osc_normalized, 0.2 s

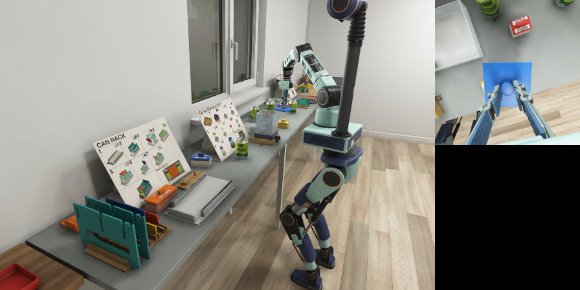R 493 -425 158, 1 0 -100, 12 -99 0, 28. Base. Camera -420 1472 620, 59 -72 -35, -78 -63 -2

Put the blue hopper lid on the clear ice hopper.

[-0.045, 0.233, 0.166, -0.007, 0.006, 0.060, 1.00, 0.000, 0.000, 0.000]
